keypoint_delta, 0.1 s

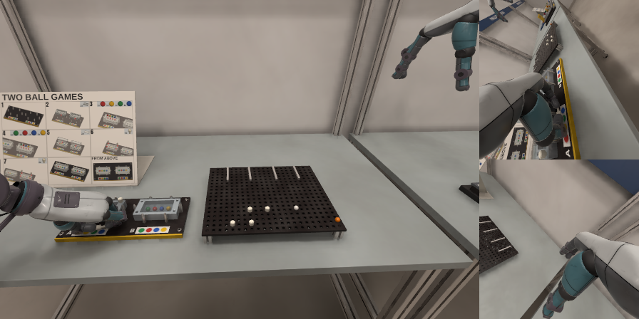R 455 109 565, 0 100 0, -39 0 92, 119, tips 21 -14 152, 30 130 154, 6 130 155. L -340 430 392, -11 90 42, -95 3 -32, 7, tips 24 -38 133, 26 -76 135, 9 -55 84. Base. Head -23 31. Camera 1246, 0 52 86, 100 0 0

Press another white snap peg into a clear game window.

R500500500t500500500 L500486501504499502496499499t500499500i500502499m500500500 B500500500
